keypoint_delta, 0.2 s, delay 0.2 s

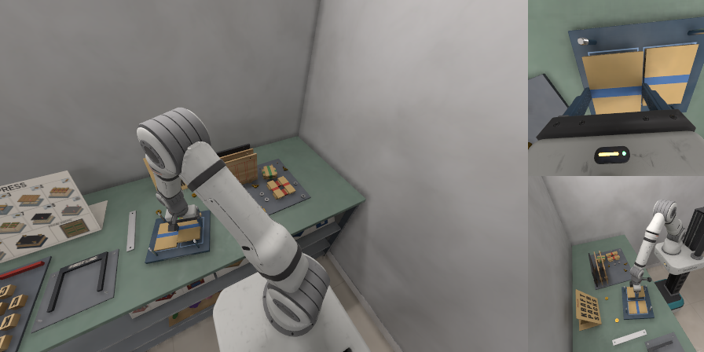R -332 715 390, 0 100 0, -98 0 -20, 90. Base. Camera 1644, 0 71 70, 100 0 0

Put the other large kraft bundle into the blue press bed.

R500534500511500502491500500 B500500500
